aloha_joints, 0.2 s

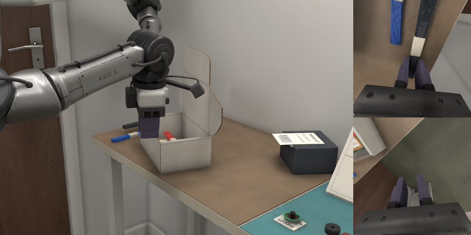R joints 12 43 -36 123 50 -99 32, 347 -229 167, -6 12 -99, 30 -95 -13, 22. L joints 42 52 -100 114 38 -64 -57, 282 240 34, 0 0 -100, -71 71 0, 16. Torso joints 491. Base. Camera 497 -1054 480, -10 94 -32, 99 11 0
[0.731, 0.905, -1.750, 1.989, 0.668, -1.110, -0.993, 0.17, 0.216, 0.750, -0.629, 2.144, 0.868, -1.724, 0.561, 0.24, 0.491, 0.000, 0.000, 0.000]

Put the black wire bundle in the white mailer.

[0.751, 0.928, -1.708, 2.111, 0.692, -1.214, -0.880, 0.13, 0.280, 0.734, -0.672, 2.122, 0.893, -1.729, 0.428, 0.24, 0.491, 0.000, 0.000, 0.000]
